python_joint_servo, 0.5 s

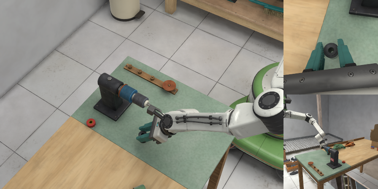R joints -10 84 125 90 -36 -14 123, 770 -355 71, 25 -67 -69, -93 -37 3, 32. Torso joints 520. Base. Camera 1308 82 1256, -47 -37 -80, -58 82 -4
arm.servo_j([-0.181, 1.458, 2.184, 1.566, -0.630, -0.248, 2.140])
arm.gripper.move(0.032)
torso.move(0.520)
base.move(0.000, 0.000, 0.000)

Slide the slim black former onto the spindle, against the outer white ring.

arm.servo_j([-0.439, 1.367, 2.065, 1.716, -0.847, -0.338, 1.933])
arm.gripper.move(0.000)
